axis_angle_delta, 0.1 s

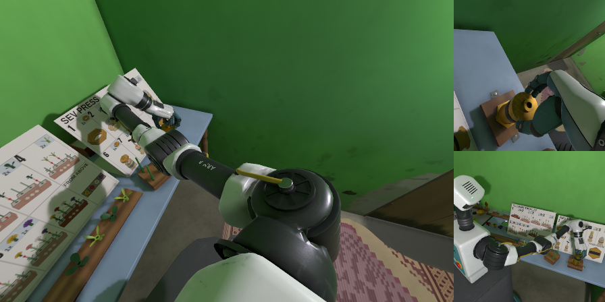R 584 -394 129, 0 0 -100, -59 -81 0, 52, tips 15 11 125, 24 79 125, 6 78 125, -10 43 56, -22 42 51. Base. Head -56 47. Camera 77 -52 624, 32 -57 -75, -83 -56 7

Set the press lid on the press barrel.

position: 0.0 -0.1 0.0; rotation: 0.65 0.73 0.22 0.2; gripper: 3.7; thumb: 0.5 2.3 -0.3; index: -0.1 -0.8 -0.1; middle: 0.0 -1.1 -0.3; ring: 0.0 0.0 0.0; little: 0.0 0.0 0.0
base: 0.0 0.0 0.0
